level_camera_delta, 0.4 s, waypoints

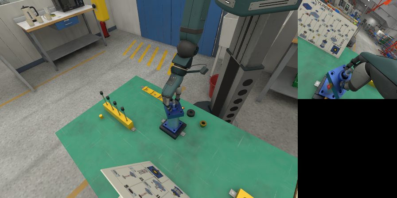R 54 469 395, 9 99 -12, -79 -1 -61, 17, tips 10 23 124, 20 67 126, 7 45 69. Base. Camera 645, -8 72 69, 99 11 0

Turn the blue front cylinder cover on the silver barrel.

R500500500500500500483t494511499i506490498m500500501 B500500500
